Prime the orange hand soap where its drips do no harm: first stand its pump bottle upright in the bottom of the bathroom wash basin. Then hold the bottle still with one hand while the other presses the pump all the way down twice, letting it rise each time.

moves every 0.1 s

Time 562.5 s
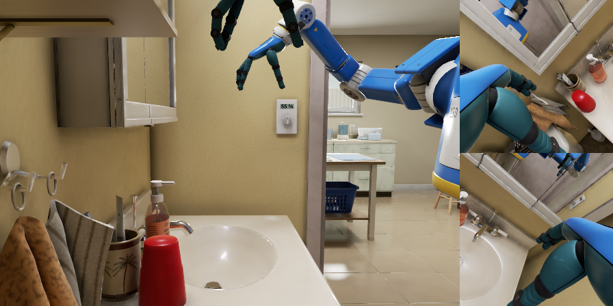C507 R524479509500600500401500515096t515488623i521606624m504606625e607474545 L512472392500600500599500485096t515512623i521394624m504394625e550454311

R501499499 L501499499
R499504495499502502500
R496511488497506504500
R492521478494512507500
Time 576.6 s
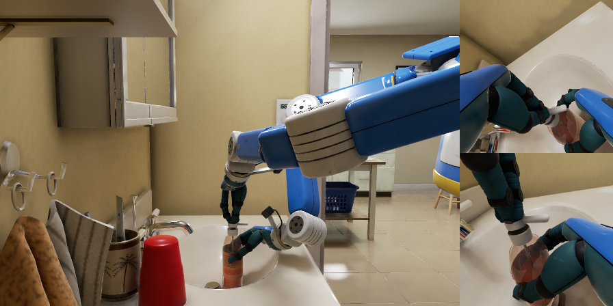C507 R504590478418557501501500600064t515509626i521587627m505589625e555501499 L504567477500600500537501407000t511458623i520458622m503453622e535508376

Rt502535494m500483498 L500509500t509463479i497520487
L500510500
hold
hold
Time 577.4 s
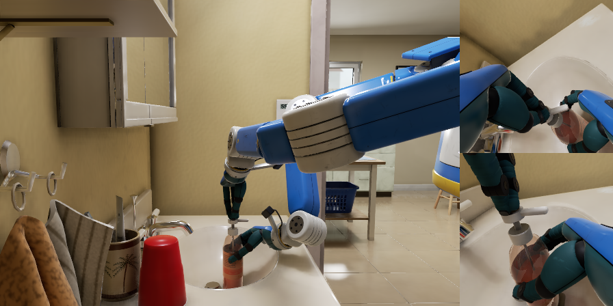C507 R504590478418557501501500600064t516509626i521587627m504589625e555501499 L504563477499600500537500407000t512458623i520459622m507451624e535506375

L501482500
L501487500i498516489
L501493499m497513493
L501498499
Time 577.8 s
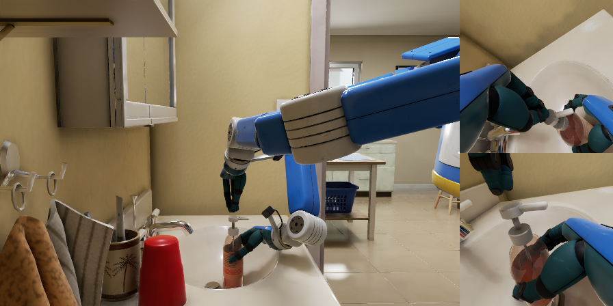C507 R504590478418557501501500600064t516509626i521587627m504588625e555501499 L504559478500600500537500407000t512456623i521457623m507449625e533503375

L501505499
L501512499
L501517499
L501519499t508468481i498516490m498512493
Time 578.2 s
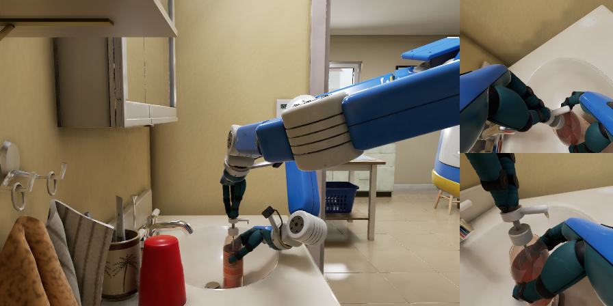C507 R504590478418557501501500600064t515509626i521587627m504588625e555501499 L504564478500600500536500407000t512455623i521457623m507449625e534506375

L501518498t507475487i499511494m497509496
L502517498t506483491i500506497m497505498
L501512498t508472483i499514491m499510495
Lt509467480i498518489m502511495
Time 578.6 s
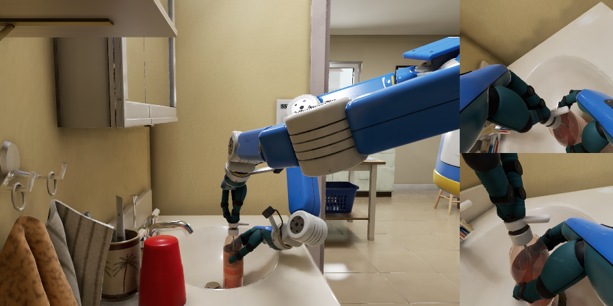C507 R504590478418557501501500600064t515509626i521587627m504588625e555501499 L504567478499600501536501407000t513453621i521457622m503451623e535508376

Li497516490m502511495
Li498517490
Lt507470482
L500508497i498518489m501511495
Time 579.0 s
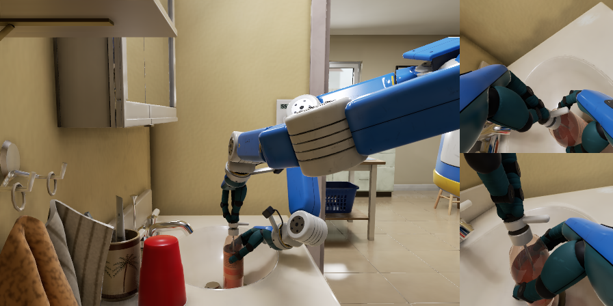C507 R504590478418557501501500600064t515509626i521587627m504588625e555501499 L504567478499600501536501407000t512451620i520457622m503451623e535508376

L500499497
L500487497
L501473499
L502465498t506471484i498517490e493480497
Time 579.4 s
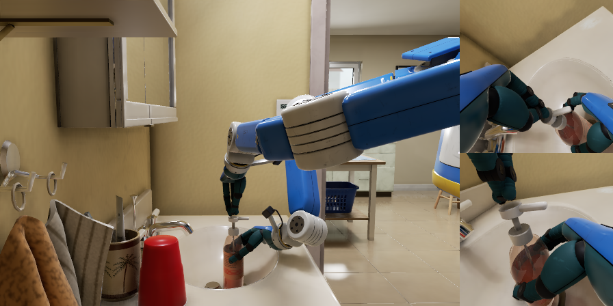C507 R504590478418557501501500600064t515509626i521587627m504588625e555501499 L504560478500600500537500407000t513451621i521457622m508448625e534505375

L504461496t505482491i499508495m497508495
R500500499t501523498i499487500m500489499 L506460492t503503501i501493501m497499499
Rt500505500i500497500m500497500 L510462486t502514503i501485503m497493500
Rt500498500i500502500m500501500 L514465480t504517504i501484503m500492501
